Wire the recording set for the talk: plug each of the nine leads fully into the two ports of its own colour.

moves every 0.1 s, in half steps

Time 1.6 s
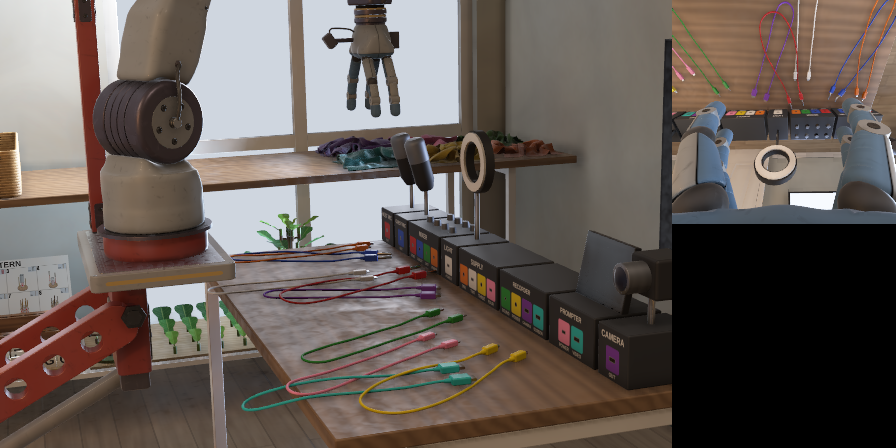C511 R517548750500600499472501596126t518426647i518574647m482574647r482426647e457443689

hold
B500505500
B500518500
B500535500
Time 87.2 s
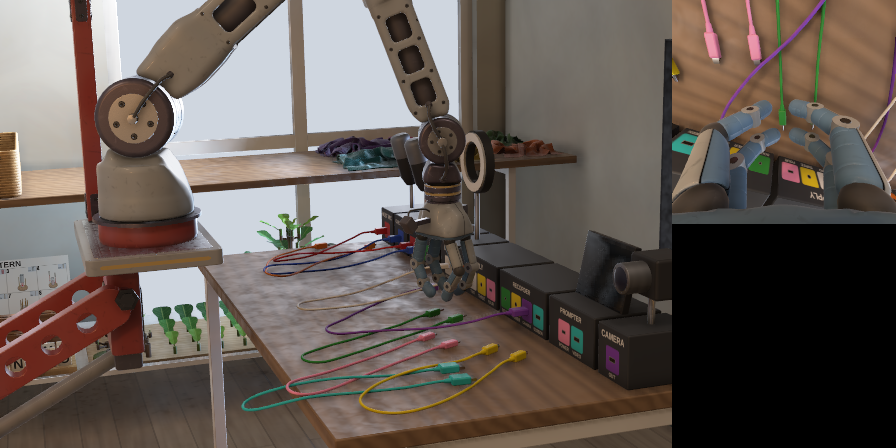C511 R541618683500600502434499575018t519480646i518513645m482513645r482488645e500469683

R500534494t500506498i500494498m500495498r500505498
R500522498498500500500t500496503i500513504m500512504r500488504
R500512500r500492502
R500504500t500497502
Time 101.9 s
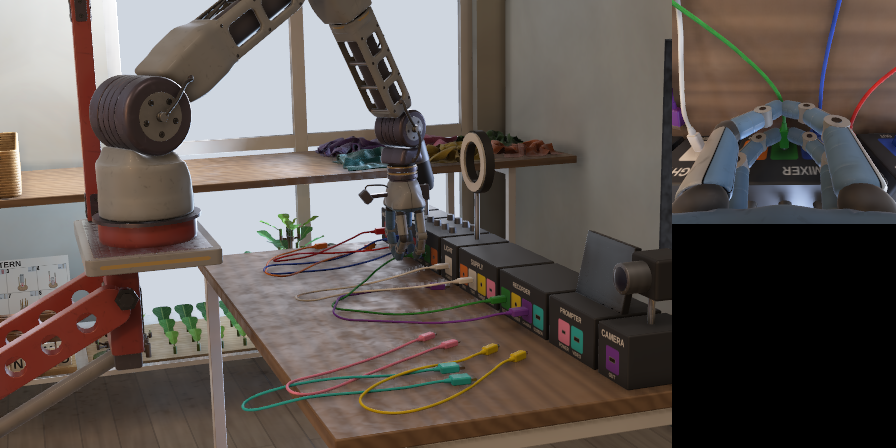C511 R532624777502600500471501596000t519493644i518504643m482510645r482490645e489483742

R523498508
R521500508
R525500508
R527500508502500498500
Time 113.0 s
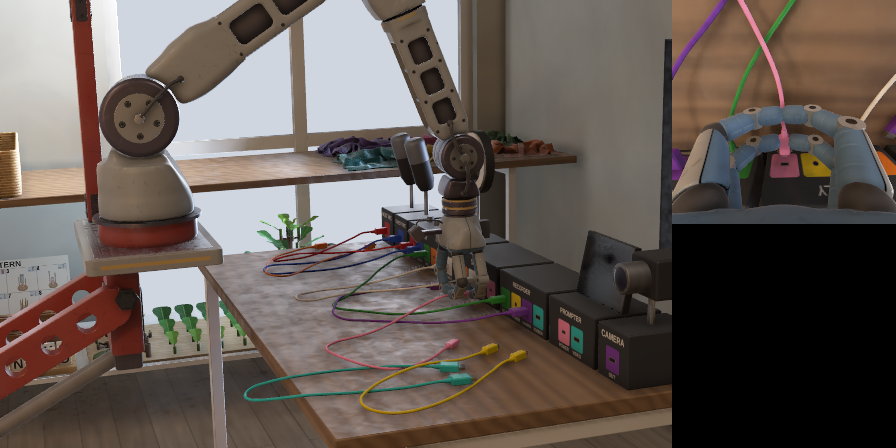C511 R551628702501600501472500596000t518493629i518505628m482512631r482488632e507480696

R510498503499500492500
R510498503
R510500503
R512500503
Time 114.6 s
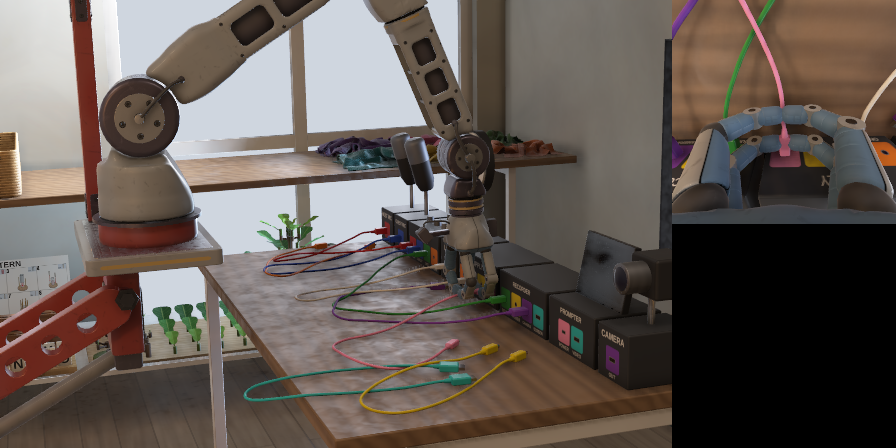C511 R555628703504600500472501596000t518493629i518505628m482511630r482490630e508481696

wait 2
R502498502t501519485m500466471
R500498502t501514489i500479482m500472478r500527479
Rt500502497i500495495m500488492r500511492
R502498502t500492501i500510501m500503499r500496499
Rt500490502i500512502m500506500r500494500
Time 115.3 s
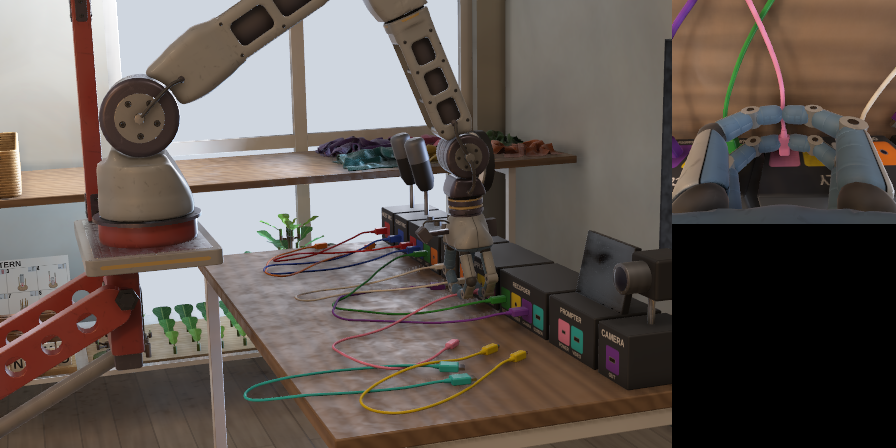C511 R555628703504600500472501596000t519492629i518506629m482511631r482488631e508481696

R500498500t500490502i500513503m500507500r500494500
Rt500495501i500507502r500495500
Rt500499500m500502500r500498500
hold
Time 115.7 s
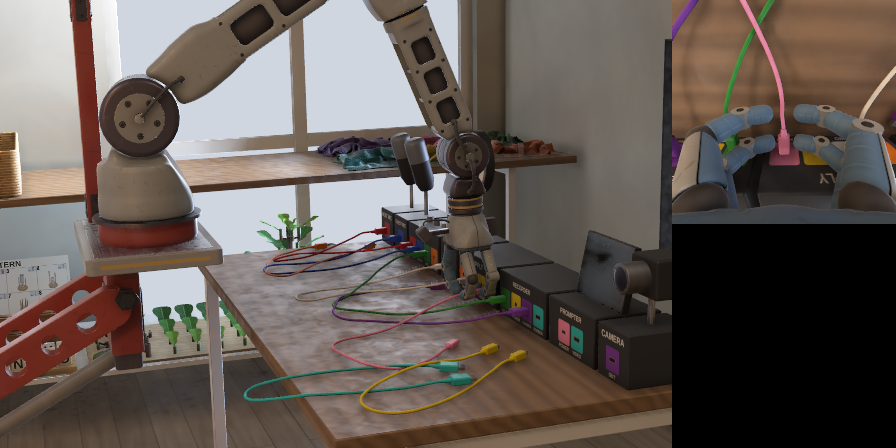C511 R555627703504600500472501596019t519482630i518518631m482518631r482482630e508480696

Rt500501500i500499500m500499500r500501500
hold
R494492500
R486478497
R476460494500500502500
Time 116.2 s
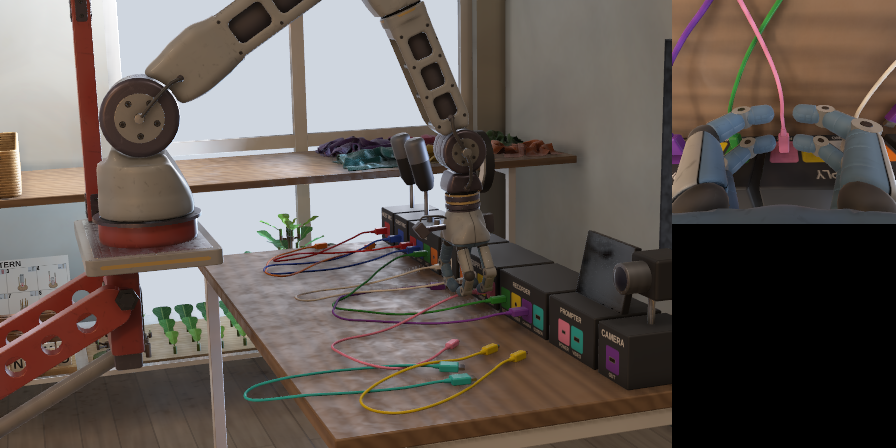C511 R553625702504600500472501596018t519483630i518517631m482517630r482483630e506479696

R469446491500500506500
R465442491500500506500
R469448491500500504500
R478464494
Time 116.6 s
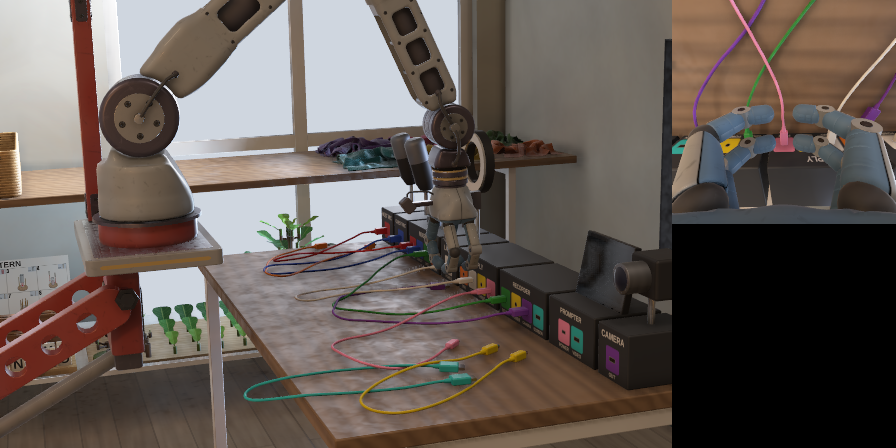C511 R547614701502600500472500596018t519483630i518517631m482517630r482483630e499469695

R490482497500500502500
hold
hold
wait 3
R502500500
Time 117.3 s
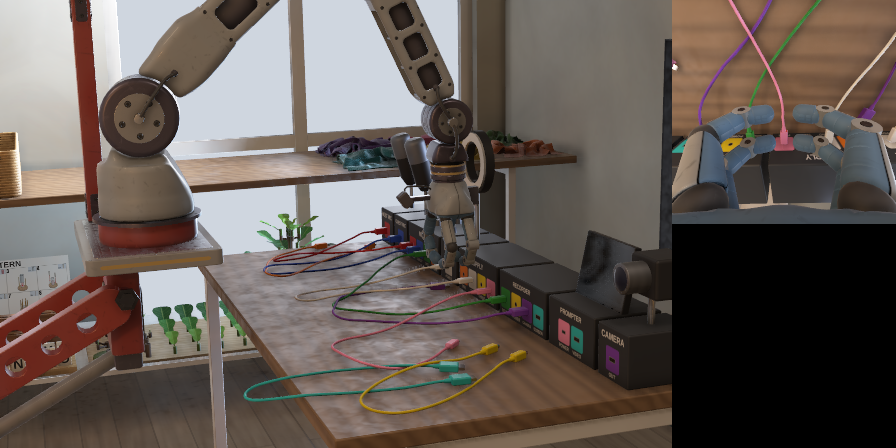C511 R546613701501600500472500596018t519483630i518517631m482517630r482483630e497468694

hold
hold
hold
B500497500
B500490500
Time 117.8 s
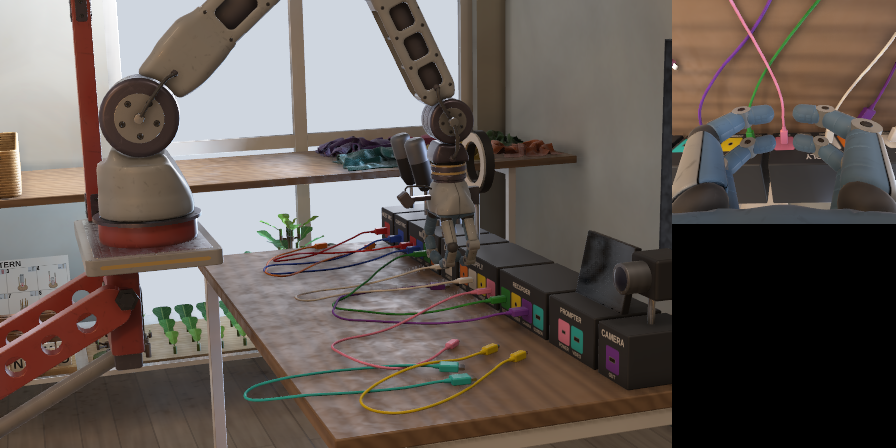C511 R546612700501600500472500596018t519483630i518517631m482517630r482483630e498468694

R500500498 B500479500
B500467501
B500456501
B500446501
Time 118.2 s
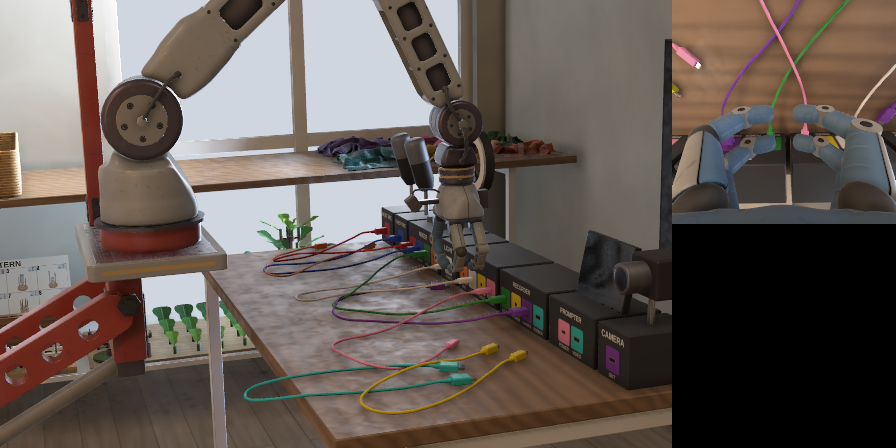C511 R549612692501600500472500596018t519483630i518517631m482517630r482483630e501468683

B500439501
B500433501
B500430501
B499428501
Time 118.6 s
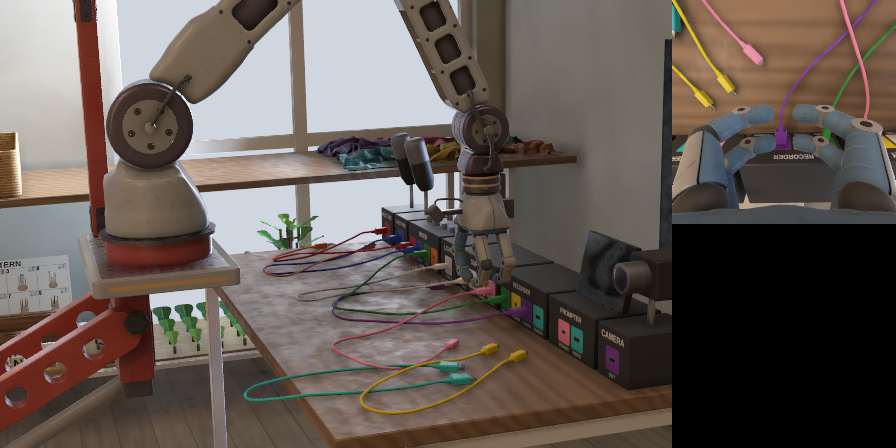C511 R557612665501600500472500596018t519483630i518517631m482517630r482483630e508468658

B499428502
B500430502
B500435501
B499442501
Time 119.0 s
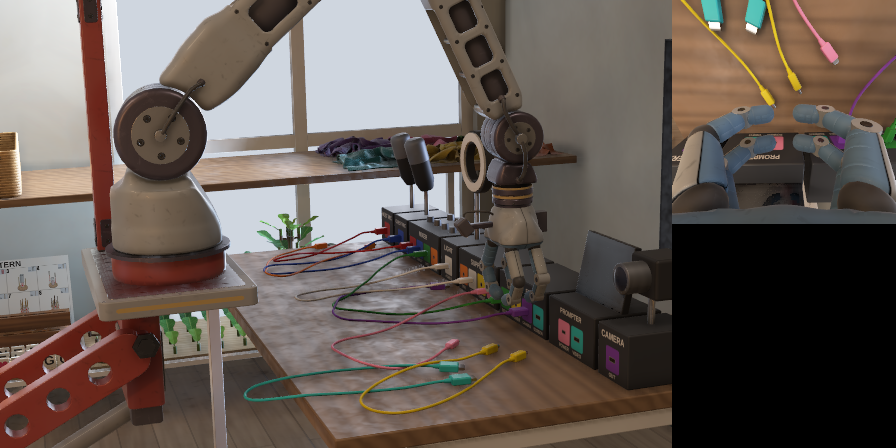C511 R564613638501600500471500596018t519483630i518517631m482517630r482483630e516468632

B499450501
B500459501
B500469500
B500480500
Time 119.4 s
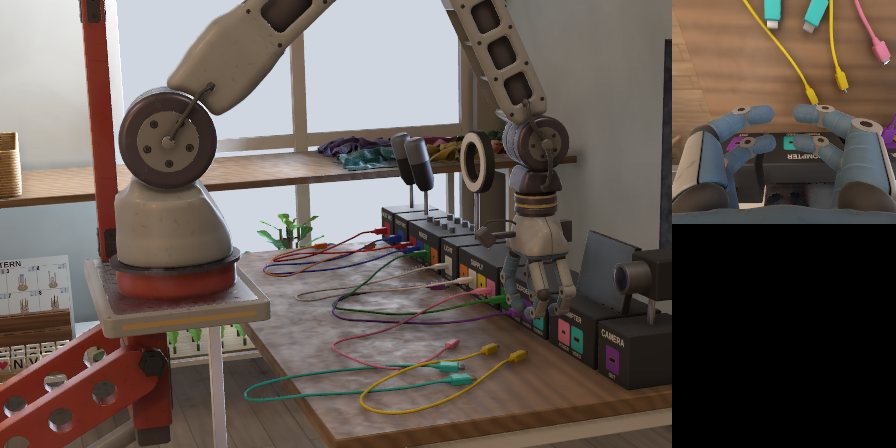C511 R569613622501600500471500596018t519483630i518517631m482517630r482483630e521468615

hold
hold
hold
hold
